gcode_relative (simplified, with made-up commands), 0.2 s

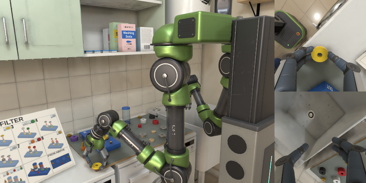R 535 -422 127, 18 -15 -97, -73 64 -24, 62, tips 0 -40 146, 12 39 147, -12 39 147. L 377 393 30, 0 0 -100, 75 66 0, 34, tips 0 26 144, 12 -24 146, -12 -26 147. Base. Camera -416 737 546, 79 -58 -21, -60 -80 -3

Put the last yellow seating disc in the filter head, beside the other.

T1 G91 G1 X0.0 Y0.0 Z0.0 A0.0 B0.0 C0.0 S62.7
T2 G91 G1 X4.9 Y-5.2 Z11.3 A0.0 B0.0 C0.0 S19.1
T2 M100 (thumb) 0.0 6.3 3.2
T2 M100 (index) 0.0 -3.2 1.7
T2 M100 (middle) 0.0 -3.3 1.8
